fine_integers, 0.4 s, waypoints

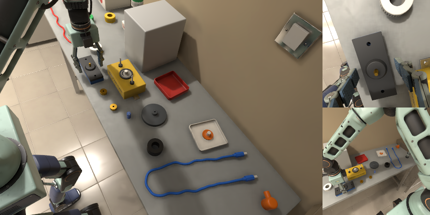R 393 318 43, 0 0 -100, 100 -5 0, 77. Base. Camera 219 -313 675, 41 40 -82, 82 -56 14
39318,31819,4298,22697,21658,33,7653,0,0,0

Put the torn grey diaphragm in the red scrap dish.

40984,29970,12717,22688,21657,43,7650,1,-19,-1
